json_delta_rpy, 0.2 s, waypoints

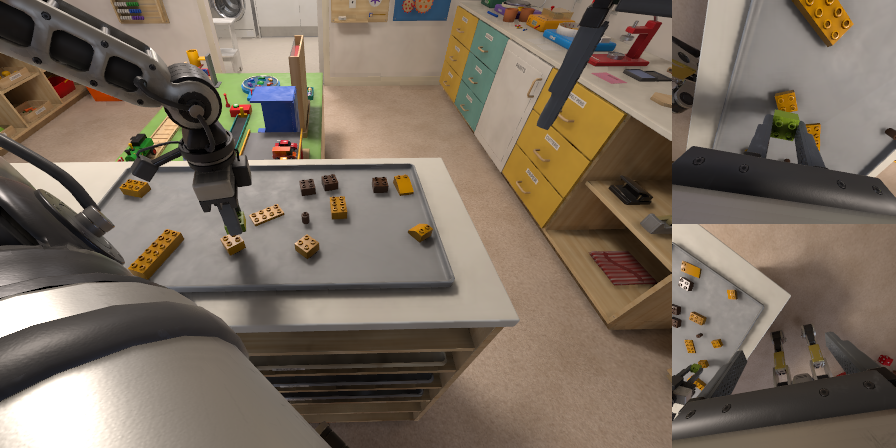R 404 8 316, 0 0 -100, 0 -100 0, 110. L 261 413 74, 1 0 -100, 60 80 0, 30. Base. Head 40 46. Camera 102 52 429, 53 45 -72, 64 -76 0

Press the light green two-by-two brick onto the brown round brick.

{"right": {"position": {"x": -0.2, "y": -0.3, "z": 0.5}, "rotation": {"roll": 0.0, "pitch": -0.1, "yaw": 0.0}}, "left": {"position": {"x": -47.5, "y": 25.3, "z": 0.0}, "rotation": {"roll": -0.1, "pitch": 0.5, "yaw": -1.5}, "grip": 0.00}, "head": {"pan": -0.1, "tilt": 0.0}}
